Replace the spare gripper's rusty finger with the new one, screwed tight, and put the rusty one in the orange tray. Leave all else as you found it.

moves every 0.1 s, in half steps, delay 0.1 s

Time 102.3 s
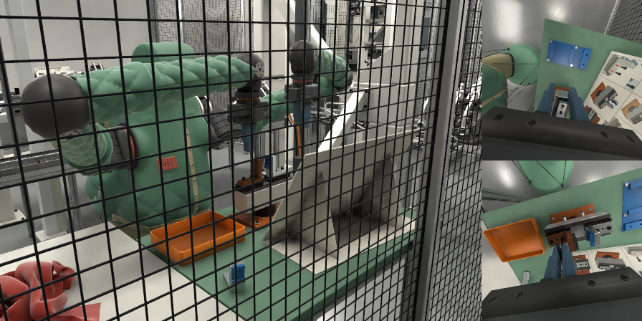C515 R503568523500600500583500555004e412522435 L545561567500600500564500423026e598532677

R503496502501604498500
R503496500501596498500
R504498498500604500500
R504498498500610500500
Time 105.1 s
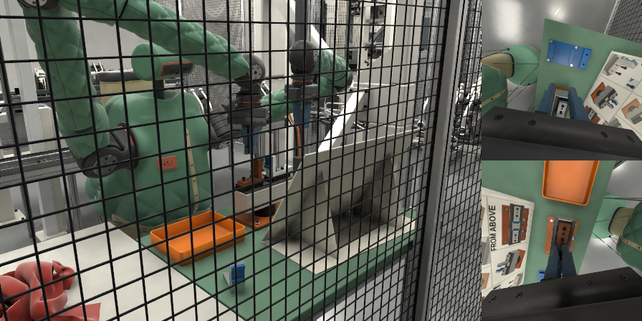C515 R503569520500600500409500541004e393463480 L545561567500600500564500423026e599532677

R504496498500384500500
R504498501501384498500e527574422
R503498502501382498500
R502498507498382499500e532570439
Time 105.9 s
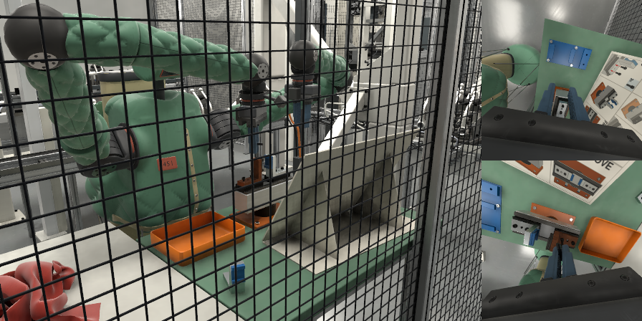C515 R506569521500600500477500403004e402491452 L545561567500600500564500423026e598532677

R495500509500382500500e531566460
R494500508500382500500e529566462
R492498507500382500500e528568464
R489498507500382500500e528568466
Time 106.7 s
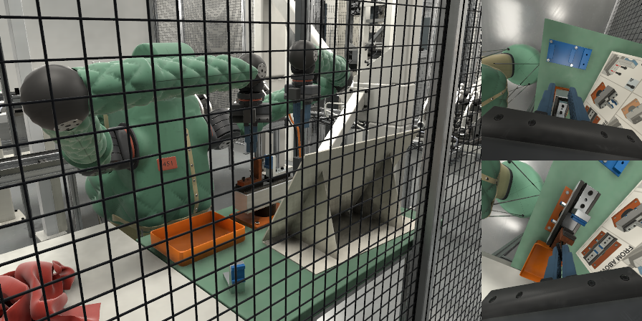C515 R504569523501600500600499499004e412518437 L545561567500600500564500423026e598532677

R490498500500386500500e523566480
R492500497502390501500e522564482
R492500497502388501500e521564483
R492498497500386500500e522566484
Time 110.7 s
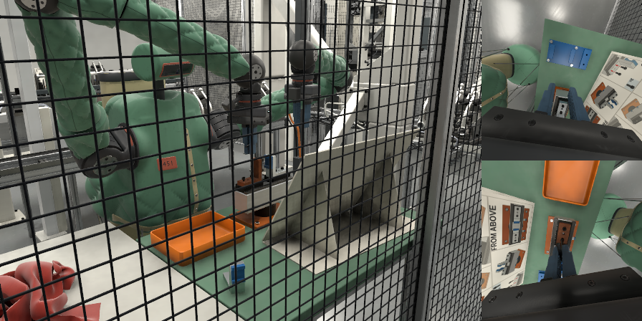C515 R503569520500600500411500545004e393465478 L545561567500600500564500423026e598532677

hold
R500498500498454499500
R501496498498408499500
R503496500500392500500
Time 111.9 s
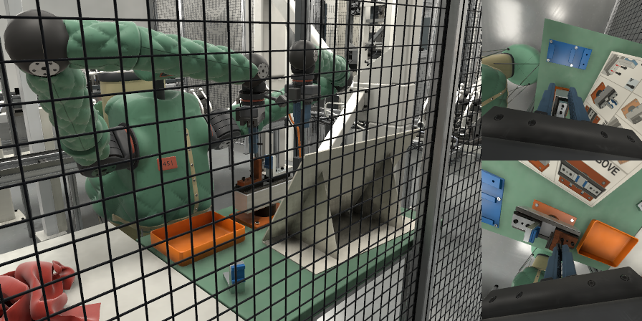C515 R505569521501600500484500401004e403494450 L545561567500600500564500423026e598532677

R499488502500494500500
R496488502
R496494502500504500500
hold
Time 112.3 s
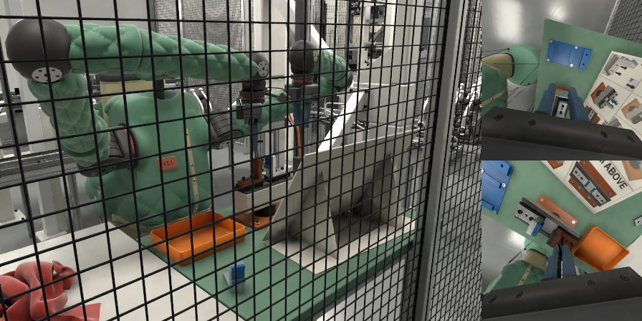C515 R505567521500600500495500400004e404497448 L545561567500600500564500423026e598532677

hold
R498484499 L485500486500500500525
R496466499 L471504472
R491448495 L451508449
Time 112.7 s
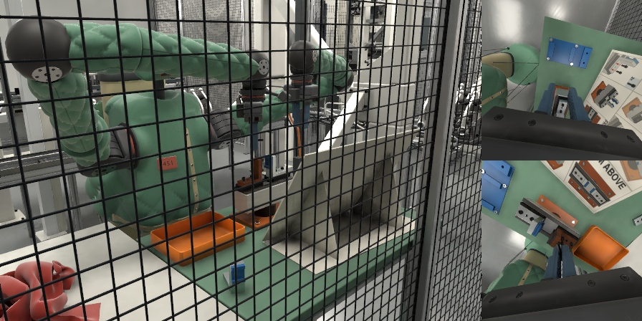C515 R506565521500600500495500400004e404497448 L544562565500600500564500423029e599531675

R484438488e478488506 L433512430e505450402
R463444469e454496497 L423514420e500442389
R441458449e427514484 L421514416e496448381
R419472428e405532472 L421516416e491454377
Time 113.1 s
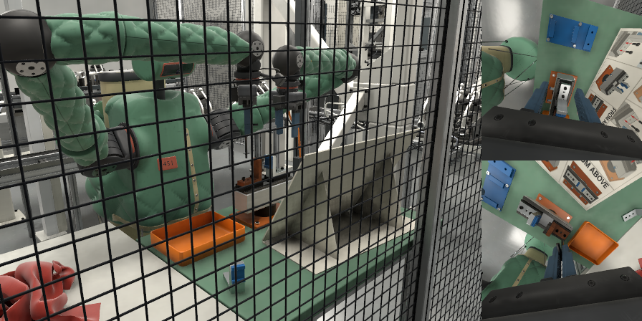C515 R500554516500600500495500400004e396494449 L530565550500600501564500423051e599520656

R408480416e389544470 L421516416e485458375
R402484411e382550472 L421516419e481464374
R403486413e385556479 L427514424e479472383
R406486415e390558486 L447508444e485484415
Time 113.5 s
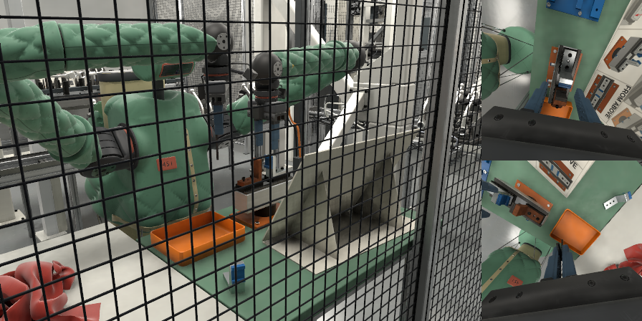C515 R481550498501600501495501400004e371502443 L513569532501600501564500423051e595510629

R405486414e389562490 L466504466e488492443
R408486416e394562497 L484502488
R405484414e398566502 L495500496
R408484416e407564506
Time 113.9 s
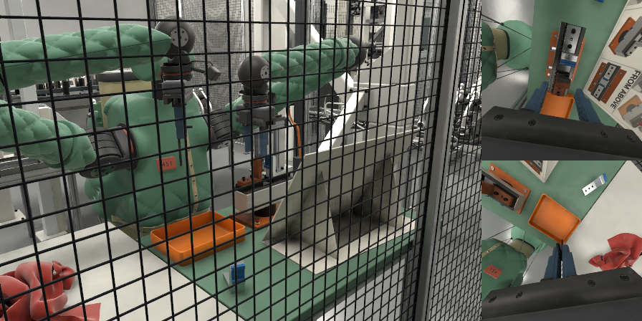C515 R460548478501600501495501400004e345515442 L507570524500600501564500423051e592506616

R411486419e417560509
R434490439e441546508
R458492460
R479494481
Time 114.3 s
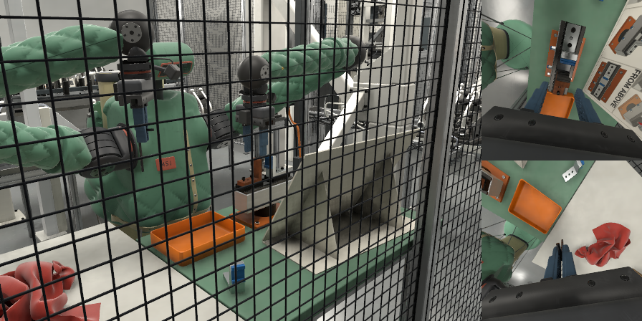C515 R443546463501600501495501400004e325528444 L507570524500600500564500423051e592506616

R494494495
hold
hold
hold
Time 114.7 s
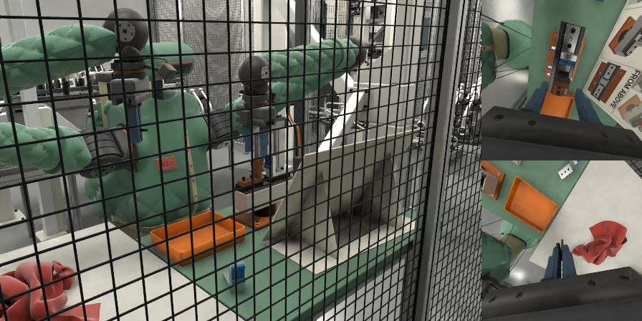C515 R441545461500600500495500400004e323530444 L507570524500600500564500423051e592506616

hold
hold
R502496507 L502498507
R504496508
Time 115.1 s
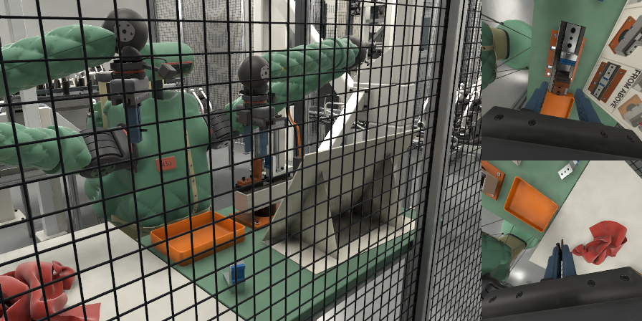C515 R441545461500600500495500400004e323530445 L507570524500600500564500423051e592506616

hold
hold
hold
L500524500500498500500
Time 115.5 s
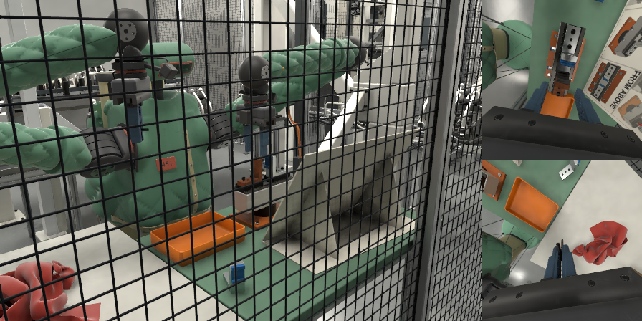C515 R442545461500600500495500400004e323530444 L507570525500600500564500423051e592506617

L500548500
L502550501
L500536503e507514488
L500516503
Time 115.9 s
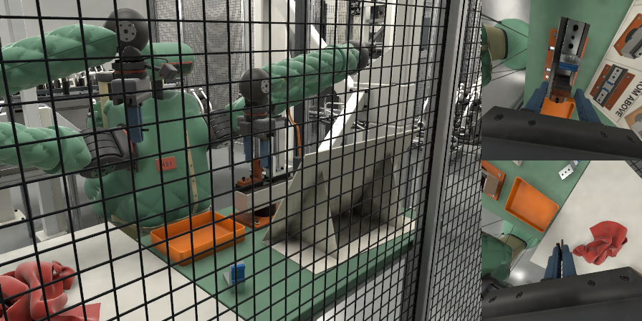C515 R442545461500600500495500400004e324530444 L507579524500600501565500424051e594510614

R499496504 L498502503
hold
L500498503499500502460
L500498503499500502460
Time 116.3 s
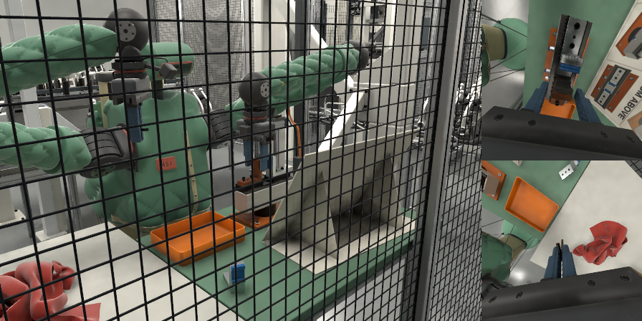C515 R442545461501600500495500400004e323529444 L507581524500600500565500424051e594510614

L500498503500500500460
L500496503500500500464
hold
hold
hold
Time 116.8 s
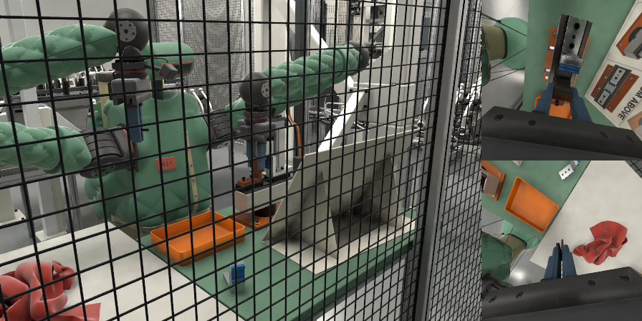C515 R442545461500600500495500400004e324529444 L507581524500600500565500424030e594510614

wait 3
L500490503
L500482503
L500468503
L497454500
L487454490
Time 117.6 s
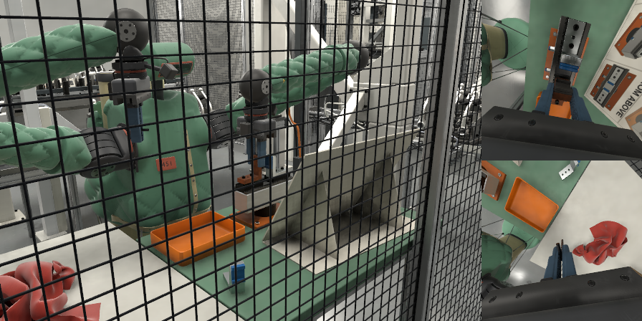C515 R442545461500600500495500400004e324529444 L507578524500600500565500424030e594509615

L470470477e479478461
L447508454e468480420
L426542435e462492385
L416562425e455502365
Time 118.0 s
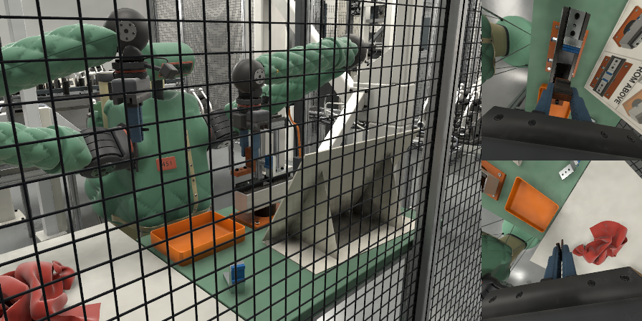C515 R442545461500600500495500400004e323530444 L501573518500600500565500424030e589504607

L416562425e451510367
L418560429e448516374
L420558433e444520379
L438544450e454520406
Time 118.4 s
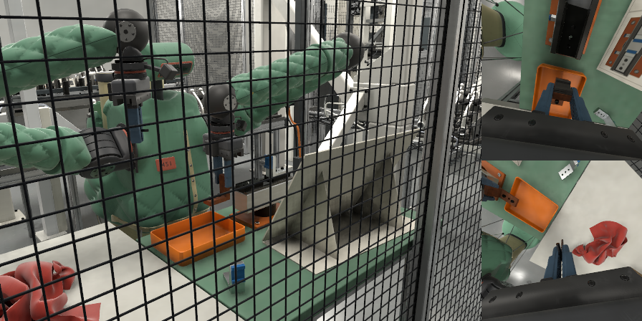C515 R442545461500600500495500400004e324529444 L483587502500600501565501424030e578504579

L457530467e469518436
L481512485
L494500498
L500496503
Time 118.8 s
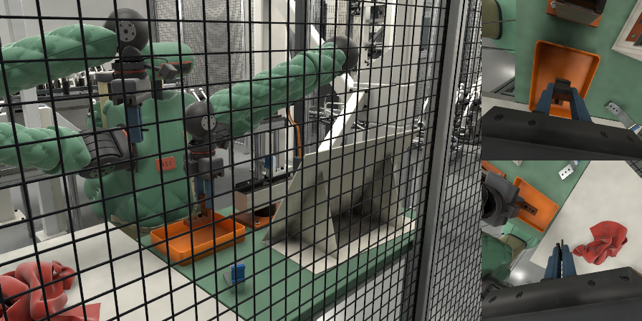C515 R442545461501600500495500400004e324529444 L473595493500600501565500424030e571506565

hold
hold
hold
hold
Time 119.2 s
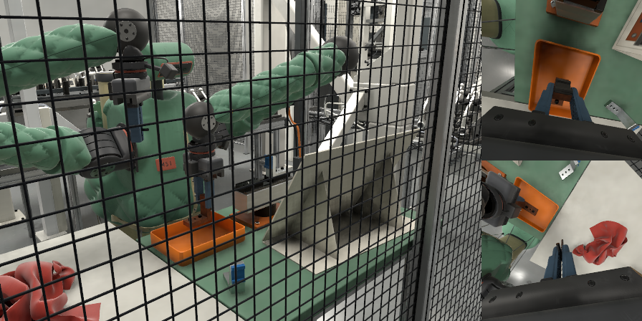C515 R442545461500600500495500400004e324529444 L472595493500600500565500424030e570507565

L500518503
L500542503
L500552503e501528476
L500546503
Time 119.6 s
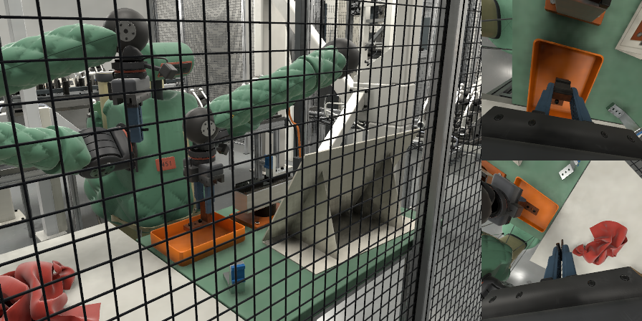C515 R442545461501600500495500400004e324529444 L472600493500600500565500424030e571509563

L500532503
L500516503
L500504503
hold
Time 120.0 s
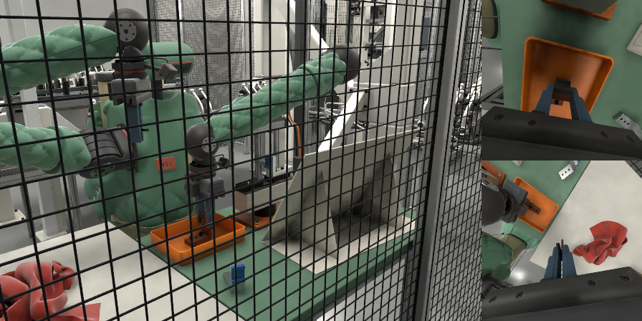C515 R442545461500600500495500400004e324529444 L473609493500600500565500424030e571512560

hold
hold
L500498503498500499520
hold
hold
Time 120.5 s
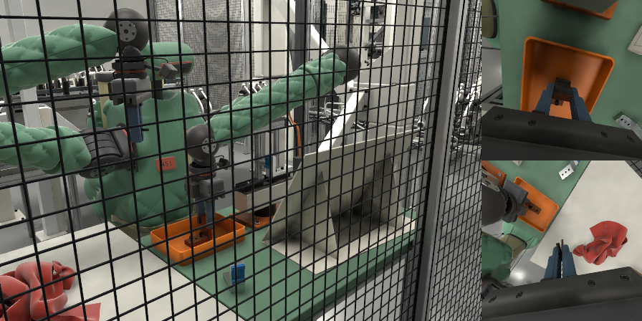C515 R442545461500600500495500400004e324529444 L473609493500600500565500424030e571512560

hold
hold
hold
L500490503
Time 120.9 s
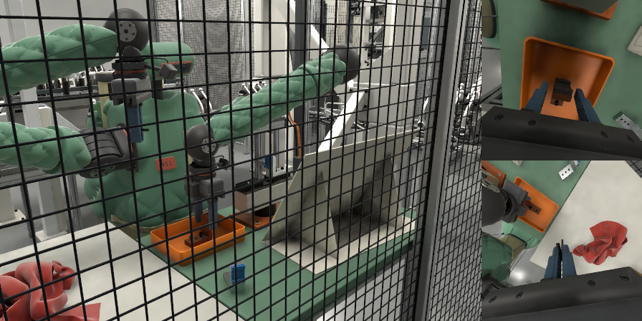C515 R442545461500600500495500400004e324529444 L473609493500600500565500424050e571512560

L500476503
L501460498500496500500
L503444490500492500500e495482509
L510448467500480500500e488480503
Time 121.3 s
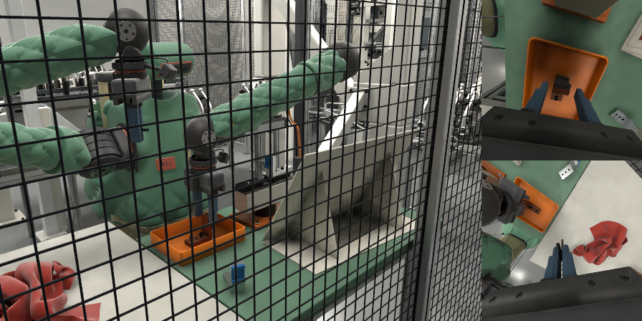C515 R442545461500600500495500400004e324529444 L473603492500600500566500425050e571511562

L522466436500462500500e483490487
L532486409500446500500e476502469
L540496389500436500500e469506458
L540502382499432502500e462510451
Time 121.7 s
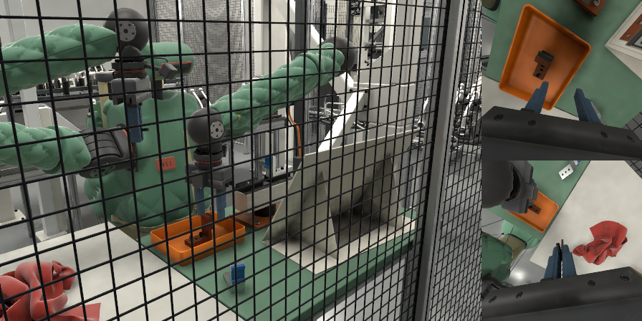C515 R442545461500600500495500400004e324529444 L478597476500600500586500449050e567507560

L541502378497430500500e459512445
L540502382498430499500e455516440
L541504385498430499500e450520436
L537504397498440499500e454522442
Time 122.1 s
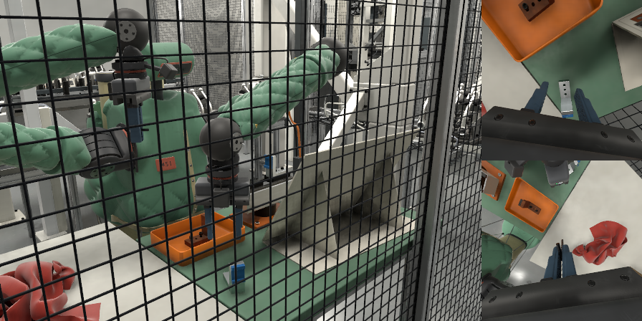C515 R442545461500600500495500400004e324529444 L487598450500600501600500500050e559508551

L525500428498458499500e464522455
L516498459497474500500e478518470
L507496485e489514481
L501496498498498499500e494512485
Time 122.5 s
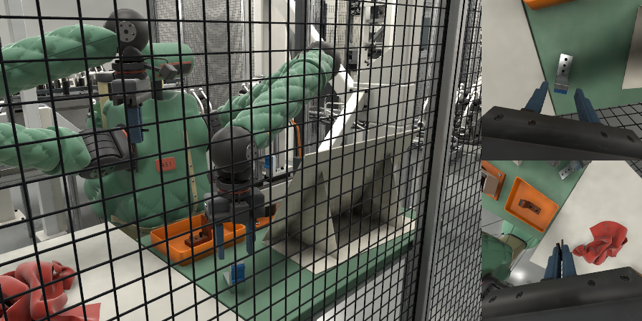C515 R442545461500600500495500400004e324529444 L492599435499600500596500528050e552510543

hold
hold
hold
hold
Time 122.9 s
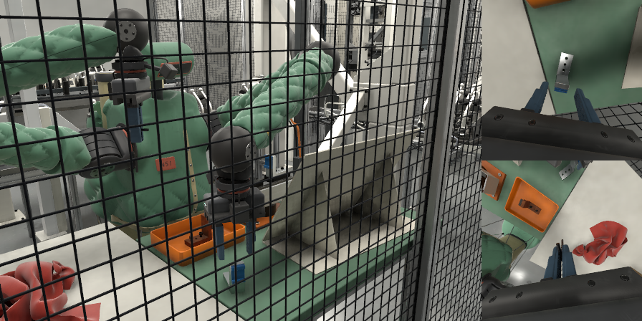C515 R442545461500600500495500400004e324529444 L492599435500600500596500528050e551510542

L503522502
L503548502
L502552501e500536477
L502536501e496526482
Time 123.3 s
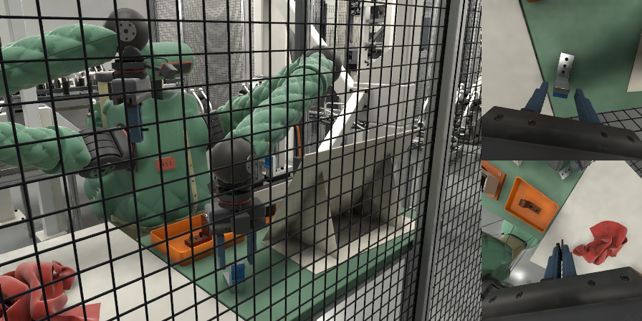C515 R442545461500600500495500400004e324529444 L492606435500600500596500528050e552513541

L499514502
hold
L499496504
L502496504499498502460
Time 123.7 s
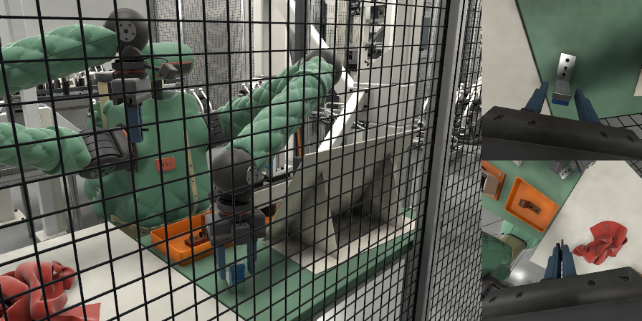C515 R442545461501600500495500400004e324529444 L492610435500600500596500528050e552514540

L500498503499498502460
L500498503500500500460
L500498503500502500470
L500498503500500500500
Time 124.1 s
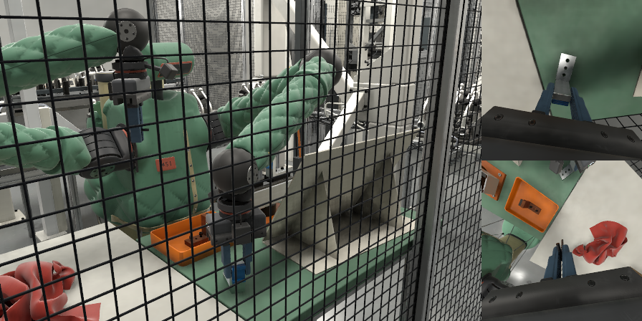C515 R442545461500600500495500400004e324529444 L492610435500600500596500528030e552514540

hold
hold
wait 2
L500484503
L501468506
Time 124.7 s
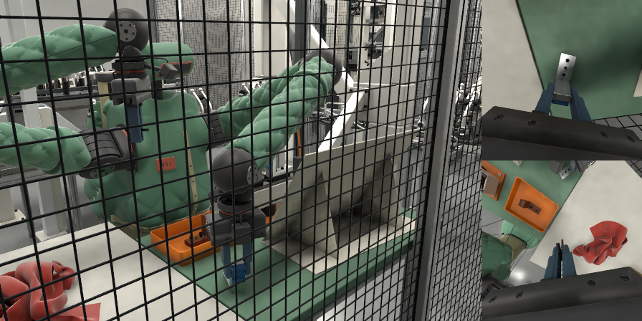C515 R442545461500600500495500400004e324529444 L492610435500600500596500529030e552514540

L502448517500492500500e495480509
L504434534500480500500
L510434569500458500500
L515446598500440500500e517434569
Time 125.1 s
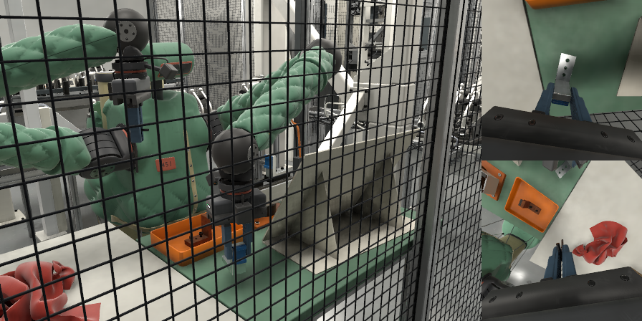C515 R442545461501600500495500400004e324529444 L493599440500600500592500539030e553508545

L520452614500430500500e512424583
L521454620500424500500e508424587
L520456621502422501500e505428592
L520454621502422501500e498428597
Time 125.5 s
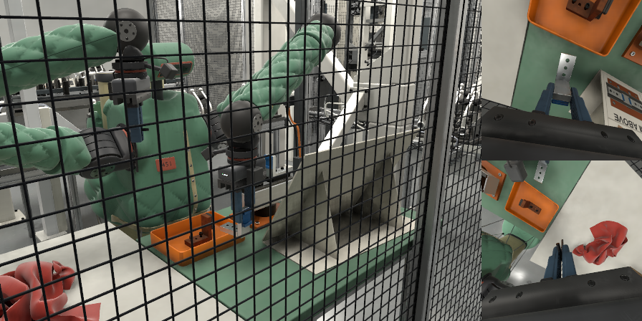C515 R442545461500600500495500400004e324529444 L497590464500600499559501580030e556491564

L520456621502424501500e491430599
L520454621500424500500e493438604
L521454620500424500500e519468603
L521456620502424501500e543496601
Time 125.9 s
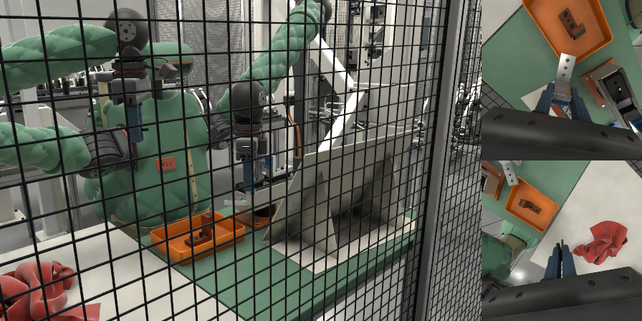C515 R442545461501600500495500400004e324529444 L501581490500600499506501600030e555474590

L521458620502424501500e529490606
L521460617502426501500e517486609
L515468605502434501500e518496595
L513484588500446500500e510498576
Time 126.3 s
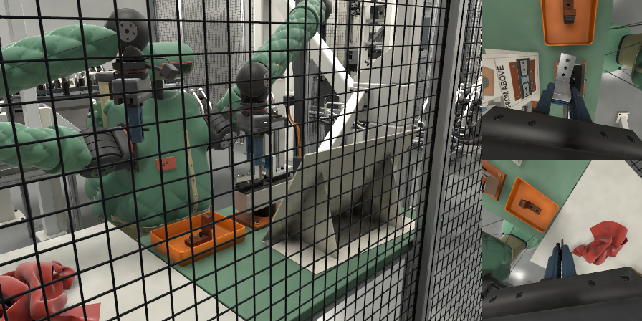C515 R442545461500600500495500400004e324529444 L506573515500600499452501588030e561470616

L510506553501468498500e502500534
L505520519e501504496
L502518501502498501500e505506481
hold
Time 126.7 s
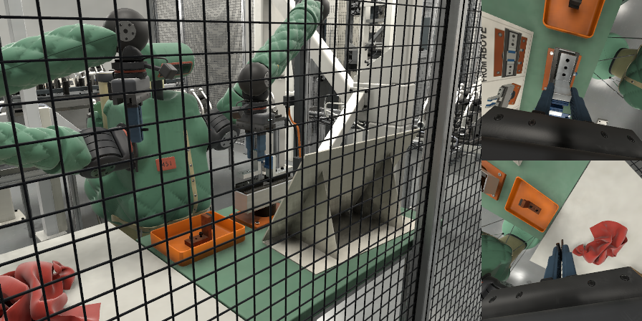C515 R442545461501600500495500400004e324530444 L507575524500600500436500576030e561469627

hold
hold
hold
hold
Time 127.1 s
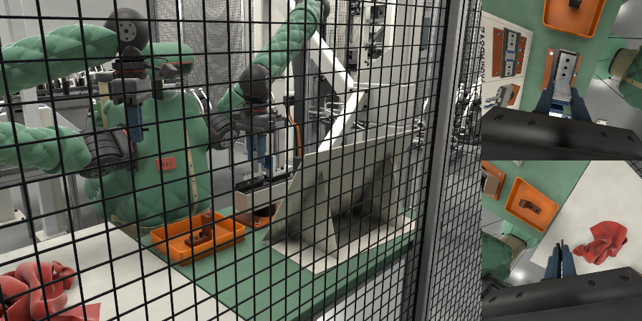C515 R442545461500600500495500400004e324529444 L507576524500600500435500576030e562470627

hold
hold
L500514503501500498500
L500528503
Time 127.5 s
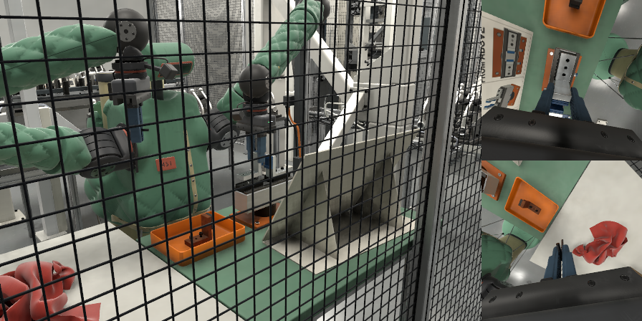C515 R442545461500600500495500400004e324529444 L507576524500600500435500576030e562470626

L500524503
L500514503
hold
L499504502
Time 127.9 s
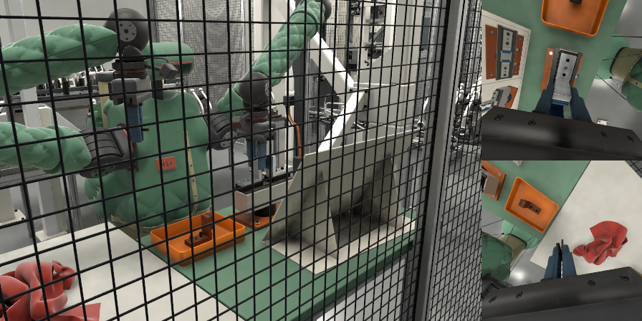C515 R442545461500600500495500400004e324529444 L507581524501600501435500576030e562470623

hold
hold
L499506502501500498516
hold
hold
